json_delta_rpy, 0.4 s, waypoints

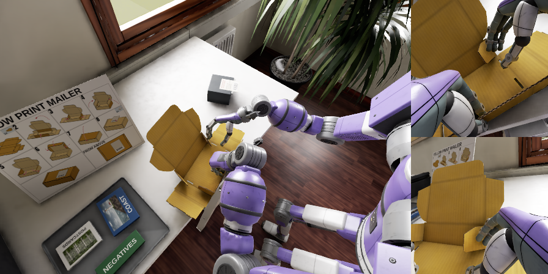R 523 -111 784, 1 71 -71, 100 -2 0, 46, tips 15 16 125, 21 77 125, 4 77 125, -12 78 121. L 439 -18 768, -19 -2 -98, -98 0 19, 0, tips 14 -31 123, 20 -43 123, 5 -45 123, -12 -45 120. Base. Camera 380 273 1464, 23 -47 -85, -88 -48 3

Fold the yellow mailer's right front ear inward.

{"right": {"position": {"x": 0.8, "y": 2.7, "z": 0.0}, "rotation": {"roll": -0.1, "pitch": 0.1, "yaw": 0.0}, "thumb": {"thumb_x": 0.0, "thumb_y": -0.5, "thumb_z": -0.5}, "index": {"index_x": 0.2, "index_y": 0.0, "index_z": 0.0}, "middle": {"middle_x": 0.0, "middle_y": -0.2, "middle_z": 0.0}, "ring": {"ring_x": 0.0, "ring_y": 0.6, "ring_z": -0.1}}, "left": {"position": {"x": -2.2, "y": 1.8, "z": -9.8}, "rotation": {"roll": 0.4, "pitch": 0.4, "yaw": 0.0}, "thumb": {"thumb_x": 4.7, "thumb_y": -30.8, "thumb_z": -12.9}, "index": {"index_x": -1.2, "index_y": 12.2, "index_z": -6.6}, "middle": {"middle_x": 0.2, "middle_y": 5.2, "middle_z": -2.7}, "ring": {"ring_x": 0.3, "ring_y": 1.2, "ring_z": -0.7}}, "base": {"forward": -0.1, "left": -0.4, "turn_left": 0.0}}
